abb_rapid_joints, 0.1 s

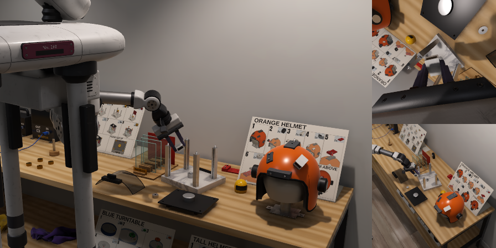R joints -67 94 92 119 101 58 75, 762 4 206, 45 -25 -86, -64 59 -50, 29. Torso joints 679. Base. Camera -626 -981 752, 80 55 -26, 57 -82 2
MoveAbsJ [-67.3,93.5,92.2,119.0,101.4,58.3,75.1], vmax, fine, tool0;
g_MoveTo 29.1;
Set_torso [678.9];
Set_base [0.0,0.0,0.0];

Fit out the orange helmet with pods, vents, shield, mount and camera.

MoveAbsJ [-61.4,94.5,91.2,120.7,104.6,57.4,73.6], vmax, fine, tool0;
g_MoveTo 0.0;
Set_base [0.0,0.1,0.0];
